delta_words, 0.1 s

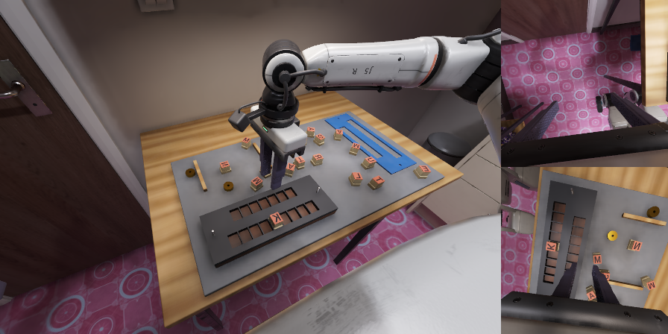R 49 378 319, 0 100 -1, -47 1 89, 38. L -418 318 34, 0 100 0, 90 0 43, 128. Base. Head -25 47. Camera 458, 0 73 68, 100 0 0

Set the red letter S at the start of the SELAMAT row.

R left 4 down 2 away 47 tipaway 1 ccw 1 L right 0 E501500
